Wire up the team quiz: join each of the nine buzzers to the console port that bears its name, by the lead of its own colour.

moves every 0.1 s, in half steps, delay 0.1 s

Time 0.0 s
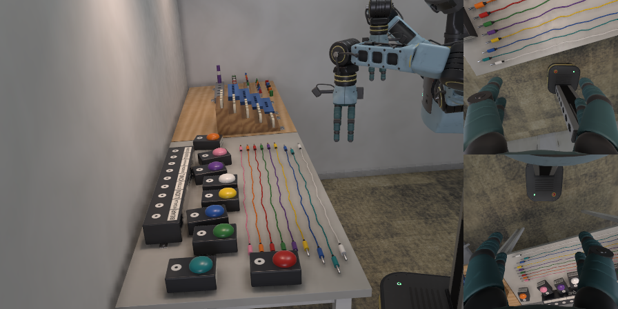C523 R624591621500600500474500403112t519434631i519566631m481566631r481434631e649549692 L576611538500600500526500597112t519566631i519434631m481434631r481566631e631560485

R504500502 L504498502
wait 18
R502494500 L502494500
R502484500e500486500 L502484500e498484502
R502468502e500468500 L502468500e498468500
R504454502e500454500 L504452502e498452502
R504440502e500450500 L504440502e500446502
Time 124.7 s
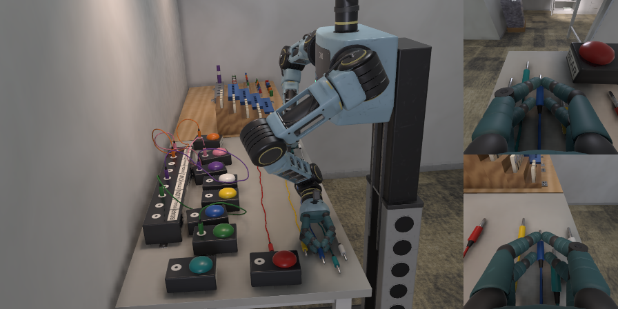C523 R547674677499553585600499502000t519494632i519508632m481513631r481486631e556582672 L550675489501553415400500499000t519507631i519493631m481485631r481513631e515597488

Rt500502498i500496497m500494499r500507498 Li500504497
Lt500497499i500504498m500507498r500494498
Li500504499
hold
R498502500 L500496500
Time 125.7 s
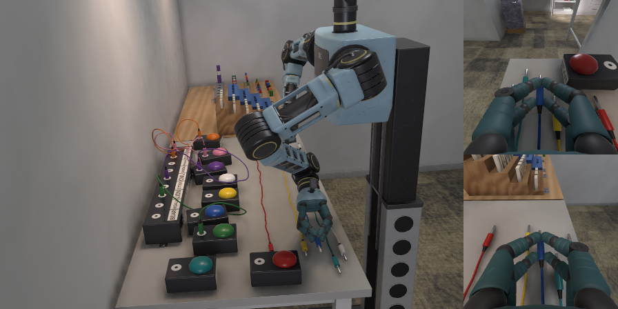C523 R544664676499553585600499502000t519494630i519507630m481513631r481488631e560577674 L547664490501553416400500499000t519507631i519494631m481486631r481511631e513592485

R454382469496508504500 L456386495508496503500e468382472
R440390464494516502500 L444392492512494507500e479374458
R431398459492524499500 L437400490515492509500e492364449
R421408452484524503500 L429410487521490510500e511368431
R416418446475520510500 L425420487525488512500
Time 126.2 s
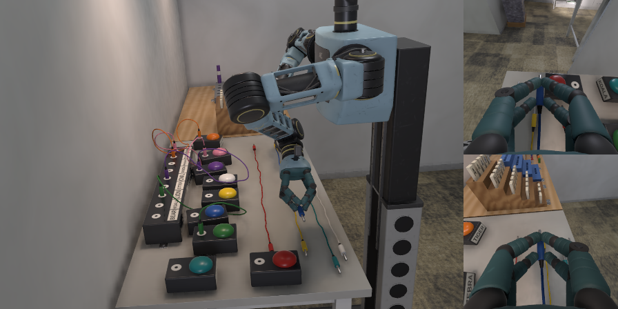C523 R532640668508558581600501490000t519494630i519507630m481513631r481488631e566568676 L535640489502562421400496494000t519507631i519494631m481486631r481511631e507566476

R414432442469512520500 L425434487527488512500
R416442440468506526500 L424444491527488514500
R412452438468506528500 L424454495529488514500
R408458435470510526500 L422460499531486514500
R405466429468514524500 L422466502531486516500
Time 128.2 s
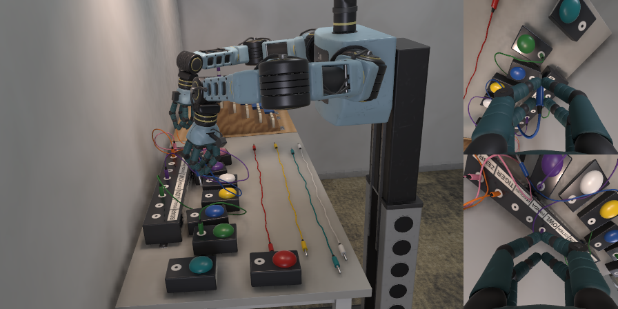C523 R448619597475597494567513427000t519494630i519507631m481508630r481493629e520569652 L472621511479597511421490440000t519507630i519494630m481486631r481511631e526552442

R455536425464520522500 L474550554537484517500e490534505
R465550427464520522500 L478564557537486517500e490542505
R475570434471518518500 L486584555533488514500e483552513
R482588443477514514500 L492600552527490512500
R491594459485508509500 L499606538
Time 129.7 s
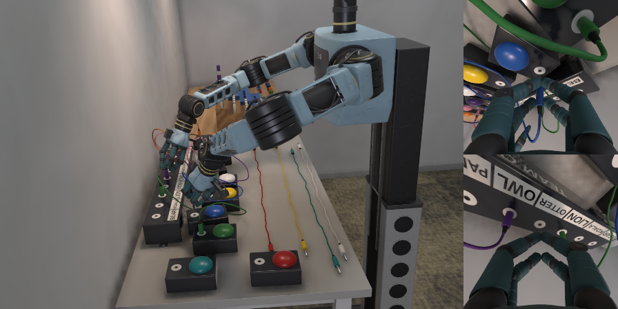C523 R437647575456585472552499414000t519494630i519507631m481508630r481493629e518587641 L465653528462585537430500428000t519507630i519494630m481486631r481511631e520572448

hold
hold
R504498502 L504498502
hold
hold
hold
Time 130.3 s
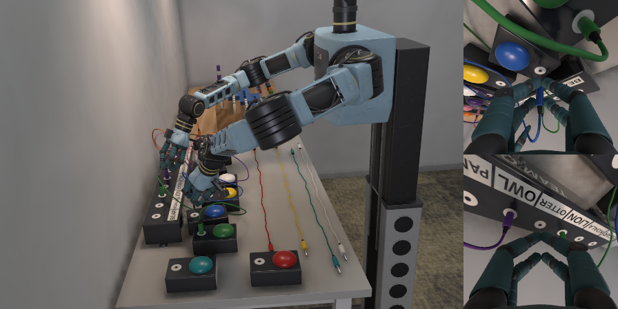C523 R437647576456585472552499414000t519494630i519507631m481508630r481493629e518587641 L465653528462585537430500428000t519507630i519494630m481486631r481511631e520572448

hold
L502504500502500502500
L502508500506500502500
L502512500506500504500
L502512500506500504500
L504512500
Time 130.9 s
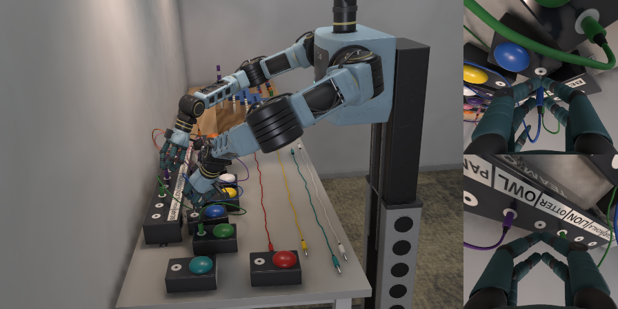C523 R437647576456585472552499414000t519494630i519507631m481508630r481493629e518587641 L465655528461583539430501428000t519507630i519494630m481486631r481511631e521573448

L502512500
R502500502 L502512500
L502512500
L504512500
L504510500
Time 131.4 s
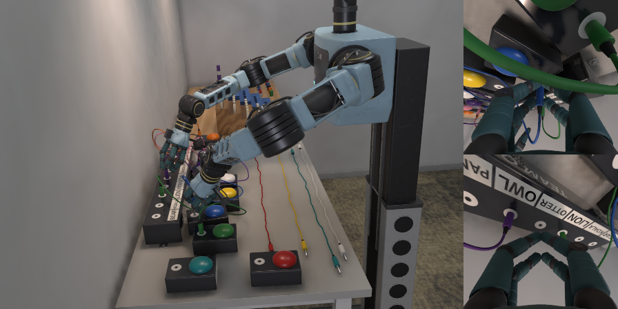C523 R437647576456585472552499414000t519494630i519507631m481508630r481493629e518587641 L465658528460583540430501428000t519507630i519494630m481486631r481511631e521575448

L502506500t500501500i500499500m500504499r500497499
L502502500t500507501i500493501m500500499r500502500
Lt500510501i500489501m500497500r500506500
Lm500497500
Lr500504500
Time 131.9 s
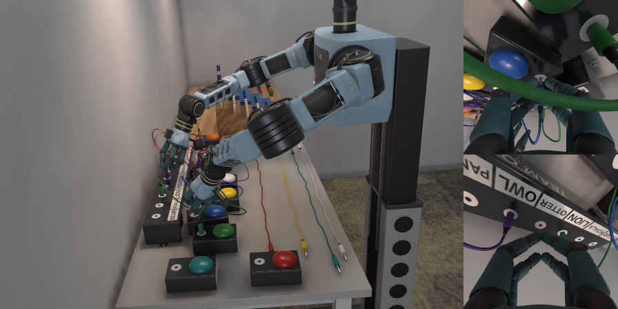C523 R437647576456585472552499414000t519494630i519507631m481508630r481493629e518587641 L465659528460582540430501428012t519515631i519487631m481484631r481515631e521576449

Ri500497498 Li500497500
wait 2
Ri500497499 L502496502
L502490502
L500488504
L500486504
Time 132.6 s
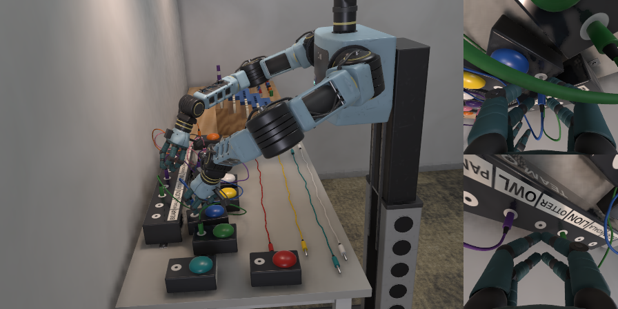C523 R437647576456585472552499414000t519494630i519508630m481508630r481493629e518587641 L465658528460583540430501428019t519518631i519482631m481483631r481518631e521576449

L500486504
L500486504
L500488504
hold
hold
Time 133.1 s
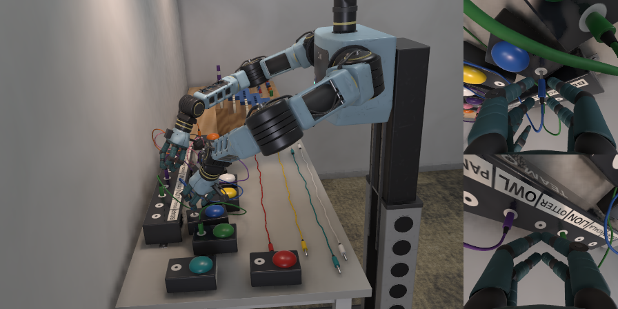C523 R437647576456585472552499414000t519494630i519507630m481508630r481493629e518587641 L464656529460583540430501428019t519518631i519482631m481483631r481518631e521575449

Ri500496499
hold
Lt500498500i500501500m500501500r500499500
L500500500t500497499i500504499m500504499r500496499
L498500498t500494498i500509497m500509497r500491497
L498500498t500495500i500505500m500505500r500495500
Li500503501m500503501r500497501
Lt500497501i500502502m500502502r500498502
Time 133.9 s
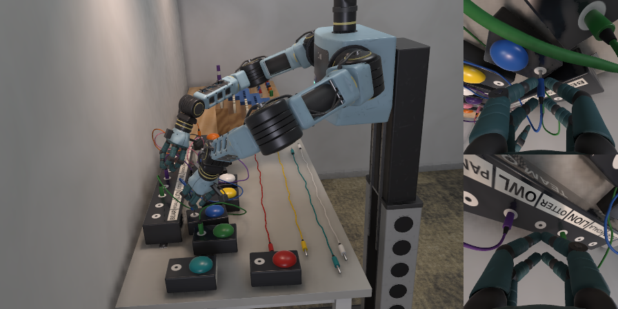C523 R437647576456585472552499414000t519494630i519507631m481508630r481493629e518587641 L463656529460583540430501428007t519512631i519489630m481489630r481512630e520574449

Lt500495501i500504501m500503501r500497501
L502498500t500495500i500505500m500505500r500495500
Lt500495500i500506500m500501500r500499500
L502500500t500498498i500504498m500505498r500495498
L504504500t500493497i500510495m500512495r500488495
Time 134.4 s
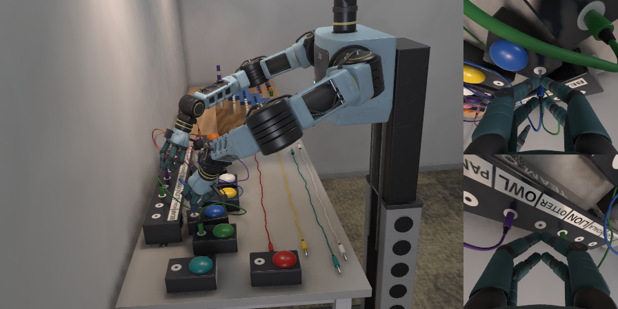C523 R437647576456585472552499414000t519494630i519507631m481508630r481493629e518587641 L463656529460582540430501428000t519506632i519493632m481490632r481510632e520574449

L506508498i500511495m500513495r500487495
L508514499t500493497
L508520499m500512495
L506526498
L502526498r500488495
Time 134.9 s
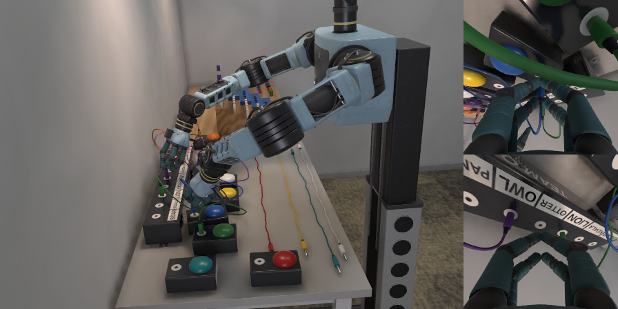C523 R437647576456585472552499414000t519494630i519507631m481508630r481493629e518587641 L464658529460582540430501428000t519505631i519494631m481491632r481509632e521576449

L502528498
Ri500497498 L502532500
L500530500
L500524498
hold
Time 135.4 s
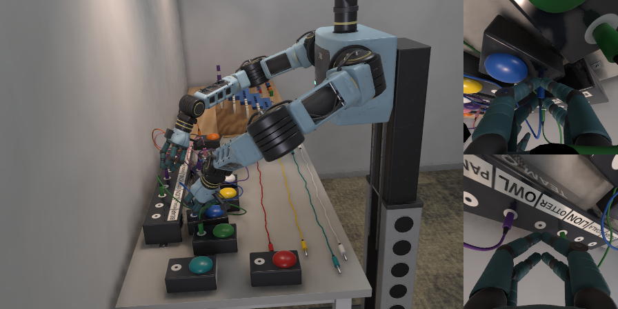C523 R437647576456585472552499414000t519494630i519507630m481508630r481493629e518587641 L464662529459582541430501428000t519505631i519494631m481491632r481509631e521578450

Ri500497499 L502518498498498498500
Lt500498499i500504498m500508498r500493498
hold
hold
L502510498t500499499i500503498m500507498r500494498
L504500498t500501500i500500499m500505499r500496499e494488504
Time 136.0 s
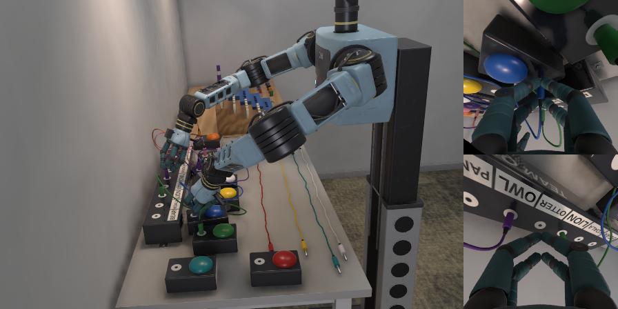C523 R437647576456585472552499414000t519494630i519508630m481508630r481493629e518587641 L464662529459581541431501428000t519506631i519493631m481490632r481509631e521579450

R500490502502498500500t500500499i500498499m500501500r500499500 L513484491t500512500i500488500m500493499r500508500
R504476506506494498500t500494500i500504500m500505500r500494501 L521464481t500514500i500487500m500491499r500510499
R509460517512490495500t500489501i500510501m500509501r500490502 L532440472492502495500t500511500m500490499r500510499
R516452529519484491500t500488501i500511501m500510501r500489501 L541424465484506493500t500504500m500494500r500505500
R517452539521482489500m500507501 L543424465477510490500m500498500
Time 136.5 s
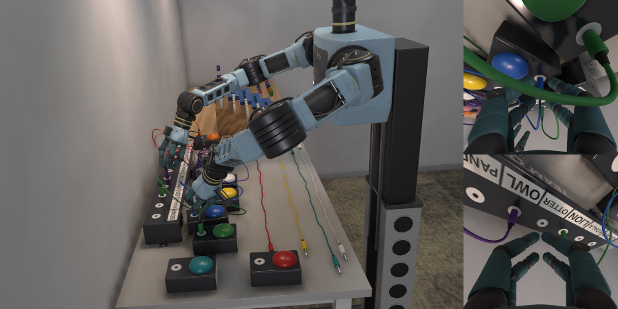C523 R437644577458587474554501416006t519489630i519511630m481512630r481488630e518585642 L467657526460583539431501428021t519519631i519482631m481483631r481517631e523574446

R517460545521482489500r500496500 L536434468469514486500
R517470547519482489500t500499500 L532448474463516483500t500499500i500501500
R517476547517484489500 L528454478461516481500i500501500
R517480547517486491500 L527460480461516481500
R517480545517486491500 L529462482461516483500
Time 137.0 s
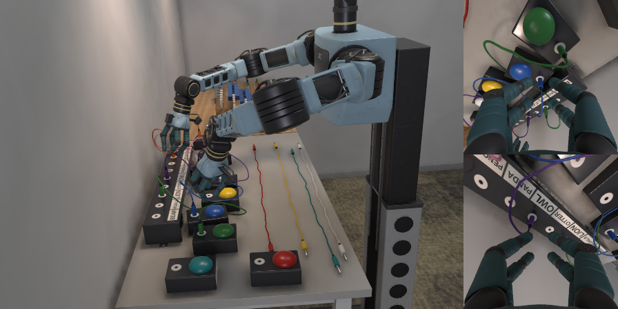C523 R441636587468593482566508425022t519481631i519519631m481519631r481481631e518579646 L475643518472593522424492436022t519519631i519481631m481481631r481519631e523561444

R519482545517486491500e501478510 L529466482461516483500
R519484543517486491500e503480510 L529468484461516483500
R519488545517486493500e503484510 L529472484461514483500
R517490545517486493500e505486510 L529474484461514483500
R517490545515486491500 L531476484461514483500
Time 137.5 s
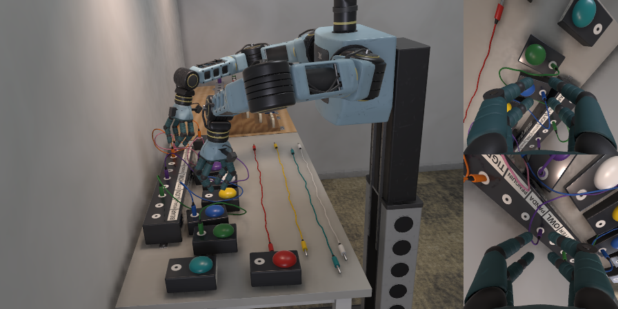C523 R445632598476597492574513435022t519481631i519519631m481519631r481481631e519574649 L481635514485599496415485449022t519519631i519481631m481481631r481519631e518554450

R517490545515486491500 L533478486461516483500e474474552
R519492545515488493500 L537482485461516483500
R519496545515488493500 L537484485461516483500
R519498545515488493500 L539486485463514481500
R519498543517486493500 L541490485463514483500
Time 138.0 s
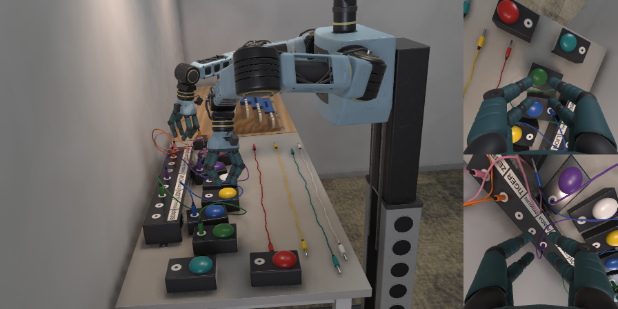C523 R449630609482598500582515444022t519481631i519519631m481519631r481481631e521572653 L489631509495594468408483465022t519519631i519481631m481481631r481519631e514548460

R519500545517486493500 L543494483461514483500
R519502543515488493500 L545498483461516483500
R519506545515488493500 L545502483463516483500
R519508545515488493500 L547508483463514483500
R519512545515488491500 L551516482463514483500e484516559
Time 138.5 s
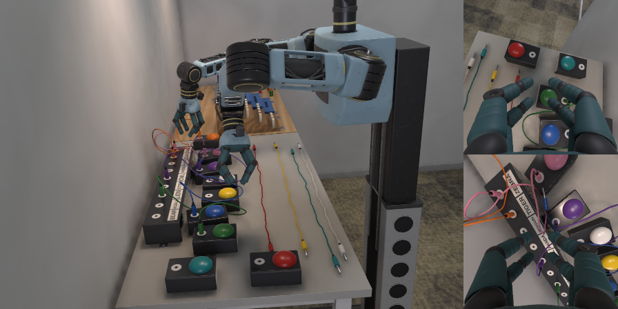C523 R452631620487599510588516455022t519481631i519519631m481519631r481481631e524571656 L498629505501581441403488481022t519519631i519481631m481481631r481519631e509548471

R519516547515488491500 L553524482461514483500
R521522550515488493500 L558536480463516483500
R521530550515488493500e513500511 L560552480463514483500
R521536546512490495500e511504509 L558566480471512488500
R517540537508494497500e510506507 L552576480482506493500
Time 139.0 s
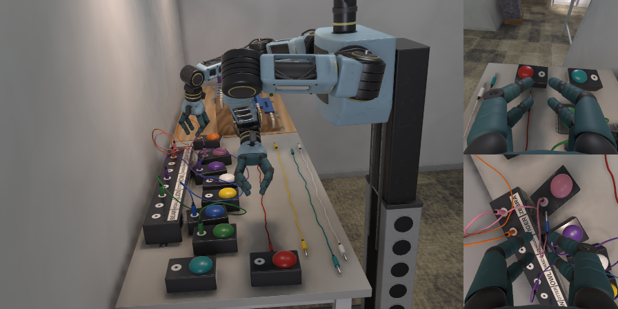C523 R457636631491598520593515466022t519481631i519519631m481519631r481481631e527571659 L510636501502560420400497495022t519519631i519481631m481481631r481519631e506555485

R514536527 L539570483
R509526515 L525552488
R506512504 L515530493
R504504500
L504504498
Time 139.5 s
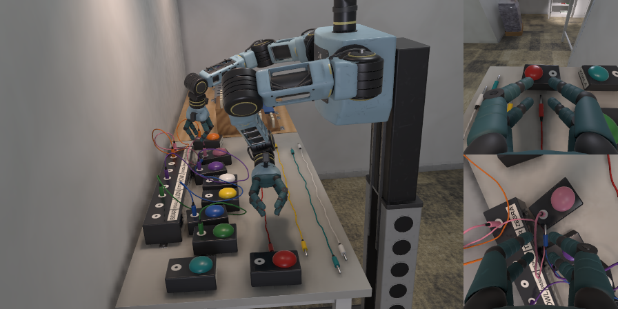C523 R459643637492597523594515469022t519481631i519519631m481519631r481481631e529572660 L518649498502553415400500498022t519519631i519481631m481481631r481519631e506567491

L502500498500502500500
hold
hold
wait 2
R502498496 L500500496
hold
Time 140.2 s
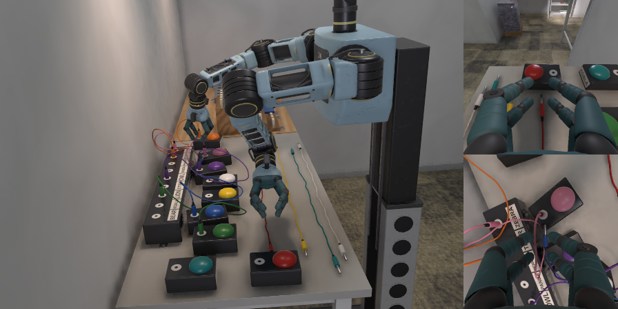C523 R459643637492597523594515469022t519481631i519519631m481519631r481481631e529572660 L518650497501553415400500499022t519519631i519481631m481481631r481519631e506567491

R502498496
hold
hold
R512484495504498498500
R523472492508498499500
R533480488512498497500
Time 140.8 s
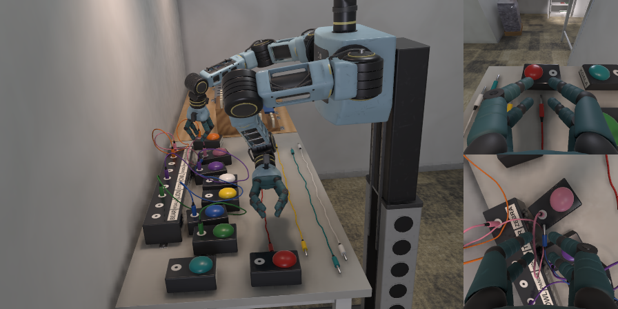C523 R460642637493597524594515470022t519481631i519519631m481519631r481481631e529572660 L518650497501553415400500499022t519519631i519481631m481481631r481519631e506567491

R537500487512498497500
R529530488 L502500498
R517552493
R500566498
R490570503
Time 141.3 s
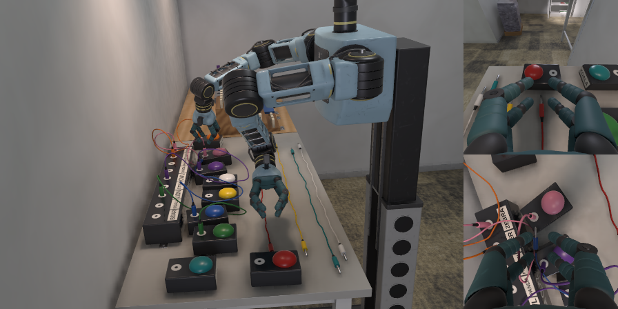C523 R466646635494595530595515472022t519481631i519519631m481519631r481481631e530573661 L518650497501553415400500499022t519519631i519481631m481481631r481519631e506567491

R477562506
R469550508
R478530504
R490512501
hold
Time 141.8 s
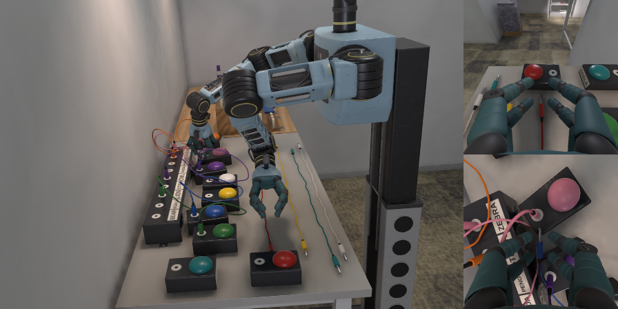C523 R460658637495595530595515471022t519481631i519519631m481519631r481481631e526579656 L518650497501553415400500499022t519519631i519481631m481481631r481519631e506567491

R502498498
hold
R500502498
R496516500
R492530501
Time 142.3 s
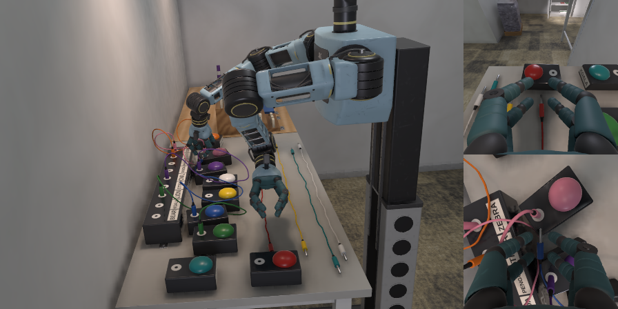C523 R460659637494595530595515472022t519481631i519519631m481519631r481481631e526579655 L518650497501553415400500499022t519519631i519481631m481481631r481519631e506567491

R494534502
R498530502
R502520498
R502510498
R502508498r500498501
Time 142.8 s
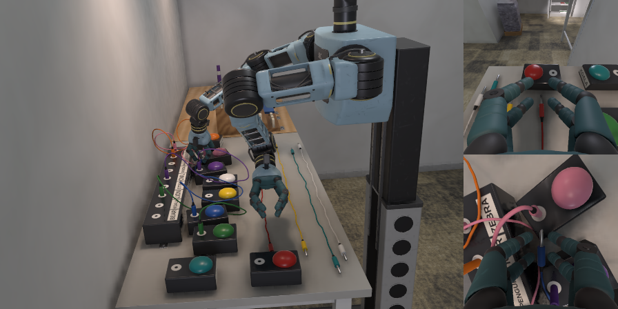C523 R459665637494595530595515472022t519481631i519519631m481519631r481482630e525582653 L518650497501553415400500499022t519519631i519481631m481481631r481519631e506567491

hold
hold
Rt500505500i500495500m500495500r500502502
Rr500502501
Rt500505500i500495500m500495500r500503501
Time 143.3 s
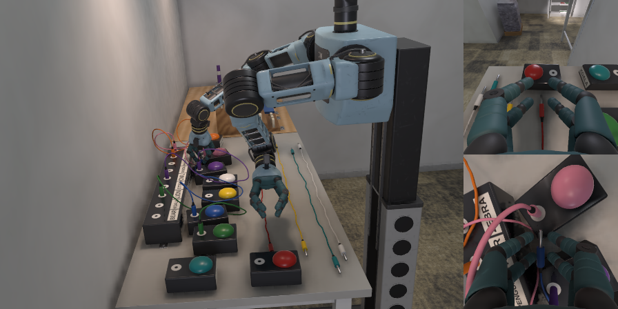C523 R459666637493595530595515472017t519483631i519517631m481517631r481486630e525582653 L518650497501553415400500499022t519519631i519481631m481481631r481519631e506567491

Rt500505500i500495500m500495500r500504501
Rt500505500i500495500m500501500r500499501
Rt500505500i500495500m500501500r500498500
Rt500505500i500495500
Rt500505500i500495500
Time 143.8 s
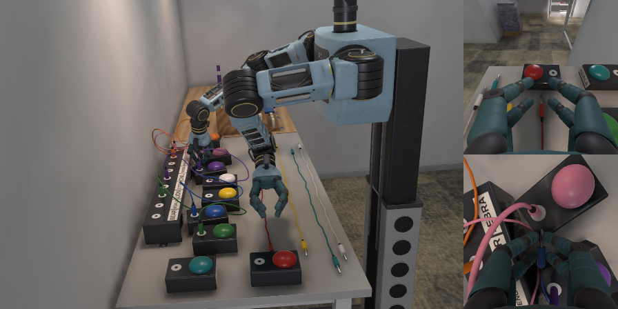C523 R459666637494595530595515472002t519491631i519510631m481516631r481487631e525582653 L518650497501553415400500499022t519519631i519481631m481481631r481519631e506567491

Rt500505500i500495500
Rt500505500i500494500
Rt500506499i500493499
R502492498t500503499i500495498m500496499r500502500
R502486498t500507497i500489495m500490497r500508498
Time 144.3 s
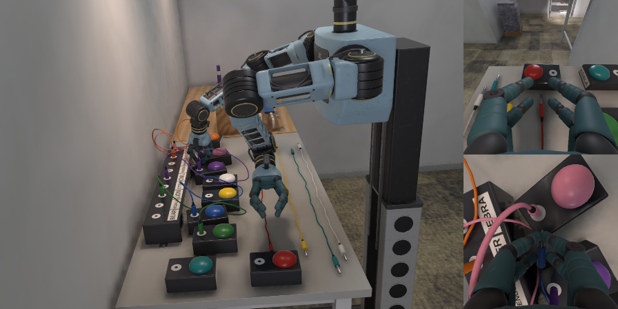C523 R459666637494595530595515472000t519495632i519507633m481516631r481487631e525582653 L518650497501553415400500499022t519519631i519481631m481481631r481519631e506567491

R504474498t500509495i500486493m500488496r500511496
R506464498m500489496e499480508
R508450497
R508444495
R508456497
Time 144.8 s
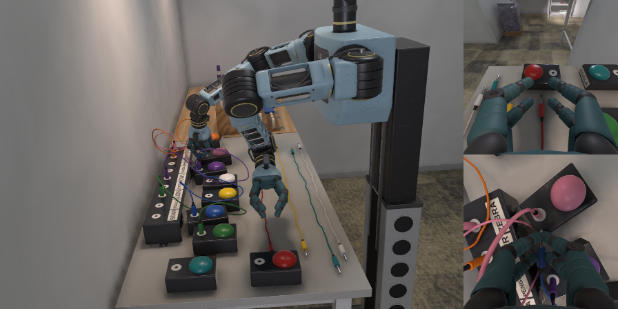C523 R460659637494595530595515472000t519495631i519506632m481513631r481488631e525579655 L518650497501553415400500499022t519519631i519481631m481481631r481519631e506567491

hold
hold
hold
hold
R504476498
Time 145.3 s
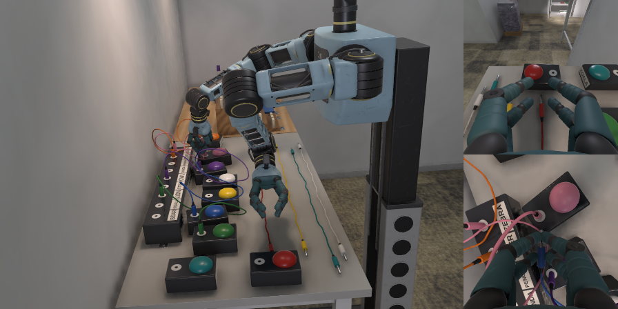C523 R460655637494595530595515472000t519495631i519506632m481513631r481488631e526577656 L518650497501553415400500499022t519519631i519481631m481481631r481519631e506567491

R508452501
R516424503
R524408506
R533402508
R543406513
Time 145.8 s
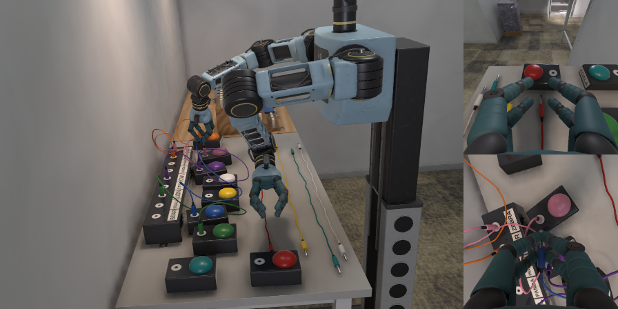C523 R463641638493595530595515472000t519495631i519506632m481513631r481488631e529573660 L518650497501553415400500499022t519519631i519481631m481481631r481519631e506567491

R557416520500498498500
R570430525500494496500
R584452532501490492500t500505498i500492496m500495498r500505498
R592474535501484490500t500504498
R594504537499480488500i500493496
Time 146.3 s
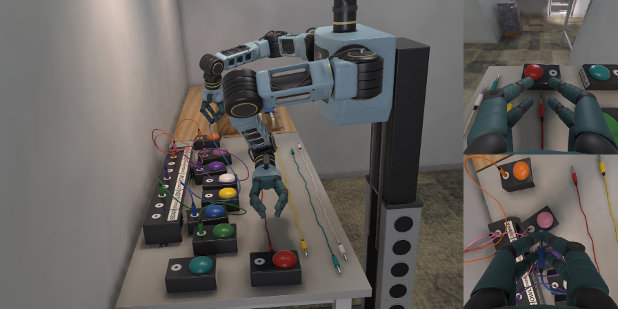C523 R477626644494595530596514476000t519495632i519507632m481514631r481488631e542566669 L518650497501553415400500499022t519519631i519481631m481481631r481519631e506567491

R592528537499478488500
R584550534499478488500t500504498
R572566529499480488500i500493497
R558580524499480488500
R547588519499482490500t500503498i500494497
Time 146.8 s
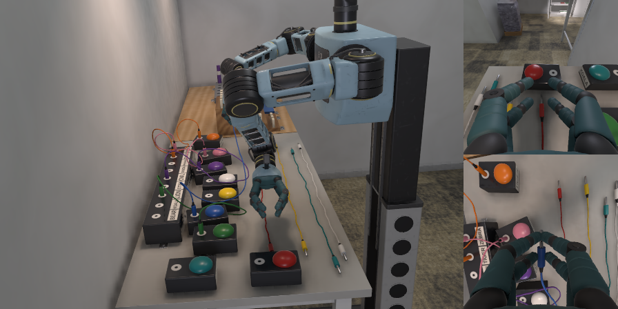C523 R496635652497596528600505493000t519495631i519507632m481514631r481488631e560565675 L518650497501553415400500499022t519519631i519481631m481481631r481519631e506567491

R537596515499486492500
R527598510500490494500
R520600507500494498500
R514600503
R510592501
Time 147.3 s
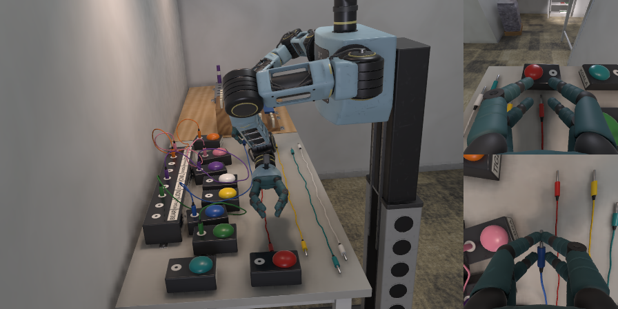C523 R503658655500596528600500502000t519494631i519507631m481514631r481488631e560568675 L518650497501553415400500499022t519519631i519481631m481481631r481519631e506567491

R506580498i500495497e465520489
R502558498t500503498e471516490
R500536498
R502526498t500502499i500495498
R502522498
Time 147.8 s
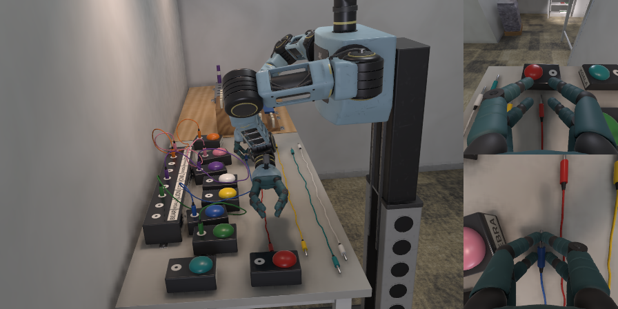C523 R503673655500596528600500502000t519494630i519507631m481514631r481488631e554573673 L518650497501553415400500499022t519519631i519481631m481481631r481519631e506567491

R502516498
R502510498t500502499i500496498
R502504498t500497500i500501499m500497499r500502499
Rt500489501i500510501m500502500r500497500
Rt500484500i500515500m500505500r500493500
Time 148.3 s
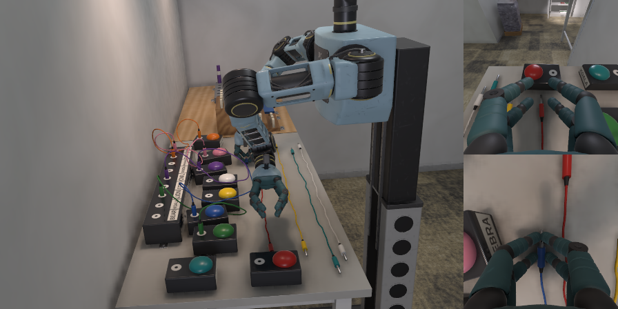C523 R503676655499596528600500502000t519492631i519508631m481514631r481487631e552574672 L518650497501553415400500499022t519519631i519481631m481481631r481519631e506567491

Rm500505500
Rt500494500i500507500
R502496498t500499500
R502488496506500500500
R502478494514500499500t500501500i500499500
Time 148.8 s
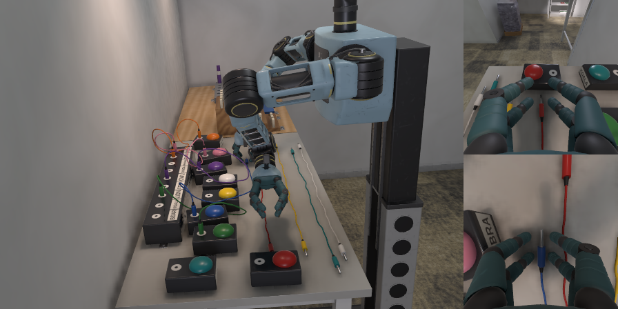C523 R503676655499596528600500502026t519478631i519521631m481519631r481481631e553574672 L518650497501553415400500499022t519519631i519481631m481481631r481519631e506567491

R503474490526500500500
R503476488536500501500t500501500
R501480486540500501500t500501500
R501482486542500501500
R503486486544500501500t500501500i500499500
